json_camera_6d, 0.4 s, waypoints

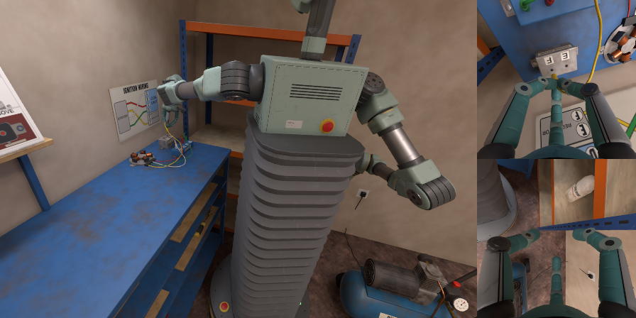R 464 114 1099, -37 42 83, 69 -47 54, 59, tips 0 -38 146, 32 19 147, -32 19 147. L -407 -196 1229, -27 89 36, 5 39 -92, 1, tips 0 9 147, 7 -3 144, -8 -4 147. Base. Camera 1427, 9 -87 -48
{"right": {"position": [0.464, 0.114, 1.099], "rotation": [-0.620, -0.776, 0.117, 0.693, -0.472, 0.545], "gripper": 0.059, "thumb": [0.000, -0.038, 0.146], "index": [0.032, 0.019, 0.147], "middle": [-0.032, 0.019, 0.147]}, "left": {"position": [-0.407, -0.196, 1.229], "rotation": [0.961, 0.234, 0.149, 0.049, 0.385, -0.922], "gripper": 0.001, "thumb": [0.000, 0.009, 0.147], "index": [0.007, -0.003, 0.144], "middle": [-0.008, -0.004, 0.147]}, "base": [0.000, 0.000, 0.000]}

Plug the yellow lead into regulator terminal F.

{"right": {"position": [0.464, 0.114, 1.100], "rotation": [-0.620, -0.776, 0.116, 0.693, -0.472, 0.544], "gripper": 0.060, "thumb": [0.000, -0.038, 0.147], "index": [0.032, 0.019, 0.147], "middle": [-0.033, 0.019, 0.147]}, "left": {"position": [-0.416, -0.193, 1.232], "rotation": [0.957, 0.251, 0.143, 0.038, 0.379, -0.925], "gripper": 0.000, "thumb": [0.000, 0.006, 0.145], "index": [0.009, -0.006, 0.145], "middle": [-0.005, -0.002, 0.145]}, "base": [0.000, 0.000, 0.000]}
